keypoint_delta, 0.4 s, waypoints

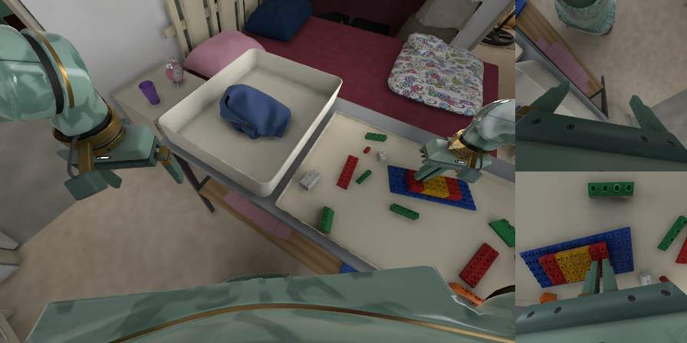R 466 460 257, 0 100 -1, -97 0 26, 7. L -213 316 170, 0 100 0, -100 0 -8, 110. Base. Camera 511, 0 86 51, 100 0 0

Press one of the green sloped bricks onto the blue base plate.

R499480500505500499496500501 L500500500 B500500500
